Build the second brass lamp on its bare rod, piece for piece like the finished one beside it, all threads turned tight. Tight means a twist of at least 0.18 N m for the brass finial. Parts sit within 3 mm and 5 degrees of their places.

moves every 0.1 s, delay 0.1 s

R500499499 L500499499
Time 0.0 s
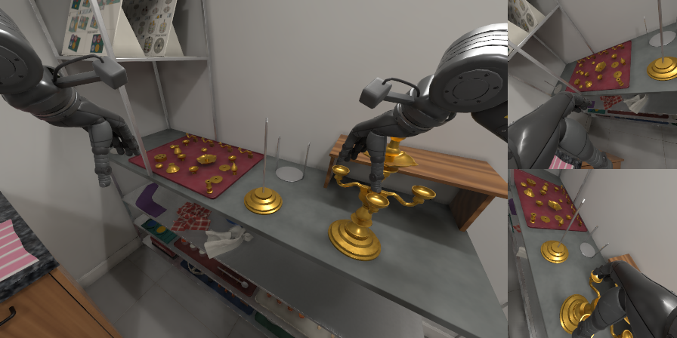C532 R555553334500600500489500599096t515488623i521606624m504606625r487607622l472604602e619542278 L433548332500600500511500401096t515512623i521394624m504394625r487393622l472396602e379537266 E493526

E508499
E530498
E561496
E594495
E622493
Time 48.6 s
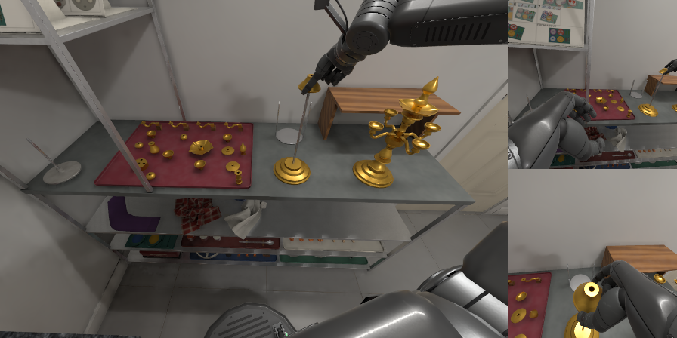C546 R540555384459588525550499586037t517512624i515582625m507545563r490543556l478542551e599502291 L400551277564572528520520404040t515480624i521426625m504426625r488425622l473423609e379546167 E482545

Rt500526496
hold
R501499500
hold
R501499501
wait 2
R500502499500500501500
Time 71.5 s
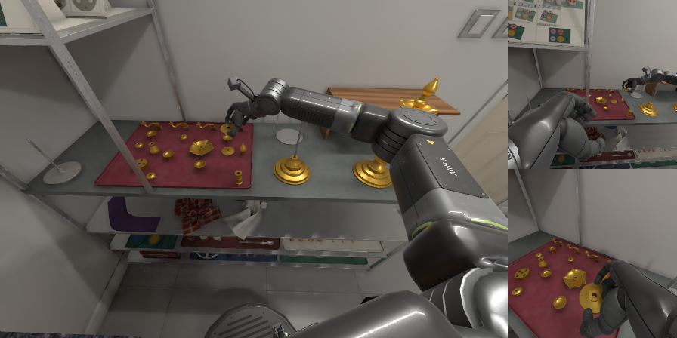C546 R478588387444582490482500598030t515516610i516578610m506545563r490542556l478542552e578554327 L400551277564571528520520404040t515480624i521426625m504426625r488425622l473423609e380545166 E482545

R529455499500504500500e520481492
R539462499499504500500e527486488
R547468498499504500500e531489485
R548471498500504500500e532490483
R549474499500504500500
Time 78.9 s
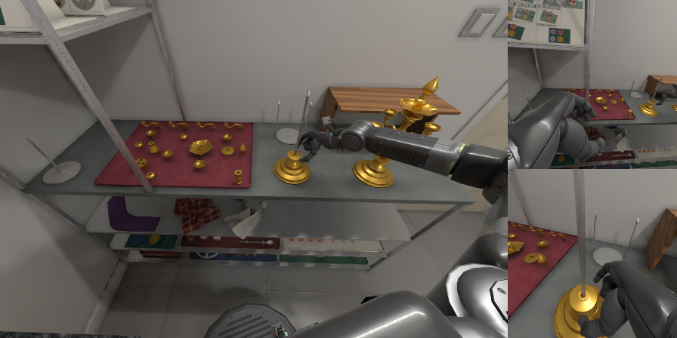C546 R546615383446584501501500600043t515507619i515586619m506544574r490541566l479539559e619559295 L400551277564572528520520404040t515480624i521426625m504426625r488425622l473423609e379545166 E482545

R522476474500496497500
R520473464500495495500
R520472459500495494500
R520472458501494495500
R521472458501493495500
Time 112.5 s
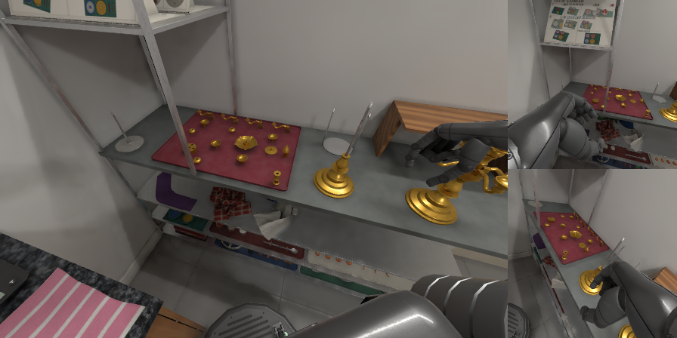C546 R585569314475597493470499595022t515522625i515573626m506544574r490540566l479539560e630566237 L400551278564571528520520404040t515480624i521426625m504426625r488425622l473423609e379546168 E482545

B500500573
B500500578
B500500580
B499500582
B499500582
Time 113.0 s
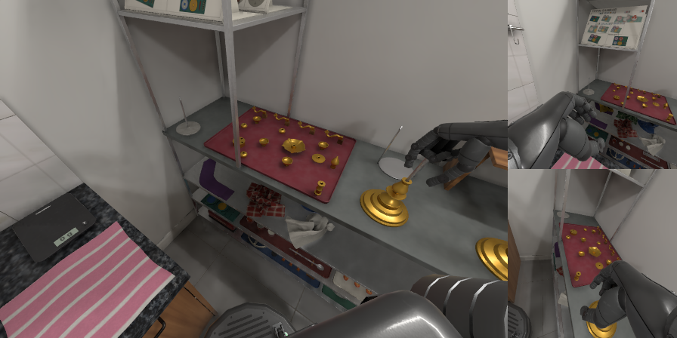C546 R585569314475597493470500595022t515522625i515573626m506544574r490540566l479539560e630566236 L400551278564572528520520404040t515480624i521426625m504426625r488425622l473423609e379546167 E482545

B500500583
B500500583
B499500584
B499500582
B500500579
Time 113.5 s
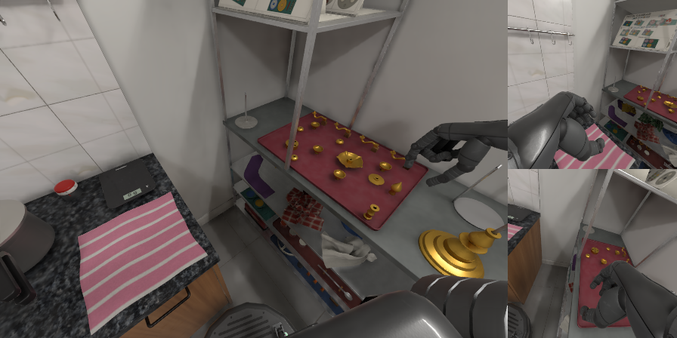C546 R585569314475597493470500595022t515522625i515573626m506544574r490540566l479539560e630566236 L400551278564571528520520404040t515480624i521426625m504426625r488425622l473423609e379546167 E482545

B500500576
B500500573
B500500568
B500500565
B499500558
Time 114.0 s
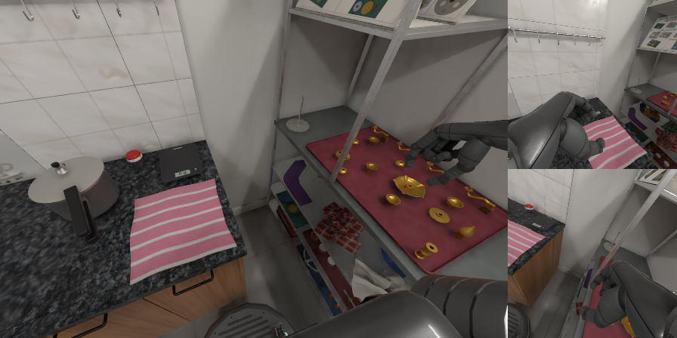C546 R585569314475597493470500595022t515522625i515573626m506544574r490540566l479539560e630566236 L400551278564571528520520404040t515480624i521426625m504426625r488425622l473423609e379546167 E482545

B499500552
B500500547
B500500540
B500500534
B500500526
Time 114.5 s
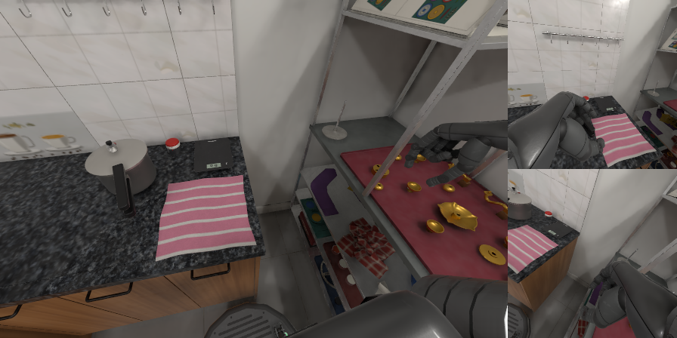C546 R585569314475597493470500595022t515522625i515573626m506544574r490540566l479539560e630566236 L400551278564572528520520404040t515480624i521426625m504426625r488425622l473423609e379546167 E482545

B500500519
B500500511
hold
hold
R500500501
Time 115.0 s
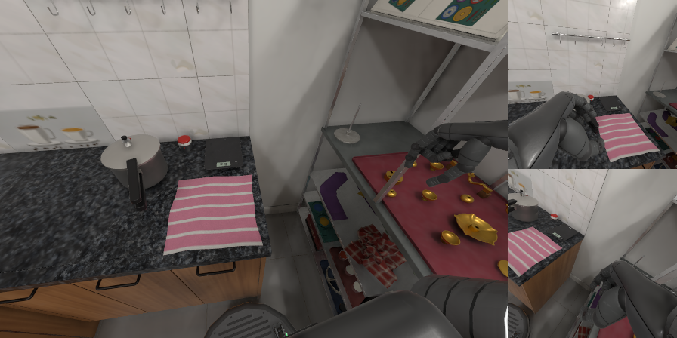C546 R585569314475597493470500595022t515522625i515573626m506544574r490540566l479539560e630566236 L400551278564572528520520404040t515480624i521426625m504426625r488425622l473423609e379546167 E482545

R505500502500502500500t500495500i500504500
R513501502500505501500
R526502503501510501500
R537503504501514502500
R544503505501517502500e494508483
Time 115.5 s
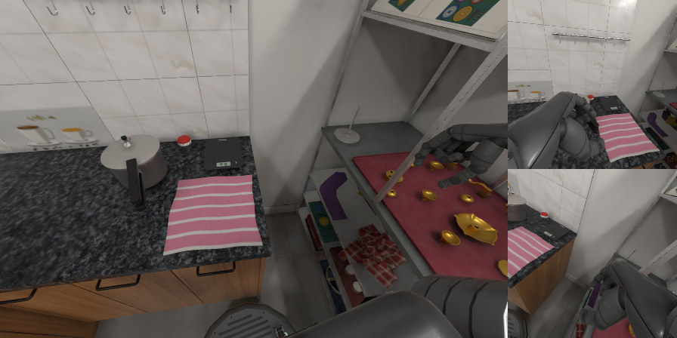C546 R595570315473596497483498599028t515517625i515576626m506544574r490540566l479539560e629567231 L400551278564572528520520404040t515480624i521426625m504426625r488425622l473423609e379546167 E482545

R548503505501519502500
R549504506502520502500
R549505505502520502500
R549503505501520502500e497503491
R550503505501520502500
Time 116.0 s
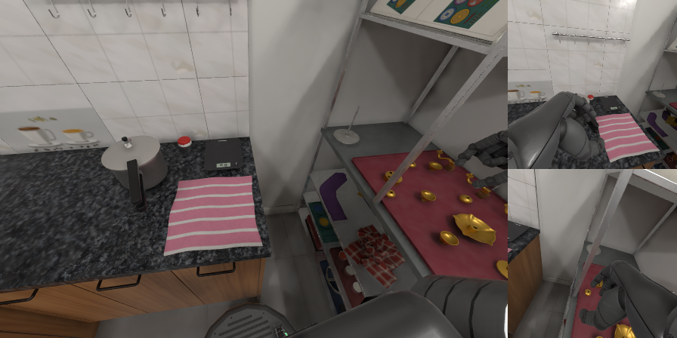C546 R621573318469595510519496598028t515517625i515577626m506544574r490540566l479539560e626570224 L400551278564572528520520404040t515480624i521426625m504426625r488425622l473423609e379546168 E482545

R549503506502519502500
R549503506502519502500
R549504505501520501500e500500500
R549504505501520501500
R547503506502520502500
